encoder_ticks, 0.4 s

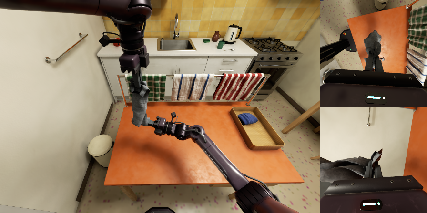R joints 20 15 -32 78 -43 18 94, 541 89 1071, 31 95 0, 19 -6 -98, 4. L joints 144 8 -133 82 -66 56 51, 528 82 1328, 0 0 -100, 96 -26 0, 6. Torso joints 894. Base. Head 0 46. Camera 137 0 1606, 69 0 -72, 0 -100 0
2278,2224,1681,2931,1564,2254,3112,4,3682,2135,529,2986,1300,2688,2625,6,894,0,0,2048,2048,2570

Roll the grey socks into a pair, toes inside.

2290,2252,1640,2955,1608,2265,2956,6,3682,2133,529,2985,1301,2690,2619,0,893,0,0,2048,2048,2570
